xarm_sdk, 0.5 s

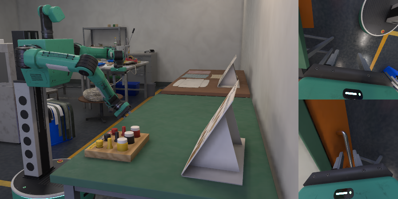R 623 25 719, 71 0 -70, -70 0 -71, 30. L 411 319 911, 0 -1 -100, -100 1 0, 60. Base. Camera 1219 -1607 1250, -28 94 -22, 96 28 -2
right.set_servo_cartesian([623.0, 24.7, 719.2, -134.4, 0.0, -90.3])
right.set_gripper_position(230)
left.set_servo_cartesian([411.3, 319.0, 911.5, 179.8, -0.7, -90.8])
left.set_gripper_position(460)
base.move(0.0, 0.0, 0.0)

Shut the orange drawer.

right.set_servo_cartesian([591.5, 21.6, 750.0, -135.8, 0.5, -90.3])
right.set_gripper_position(269)
left.set_servo_cartesian([411.4, 318.7, 911.7, 180.0, -0.3, -90.8])
left.set_gripper_position(483)
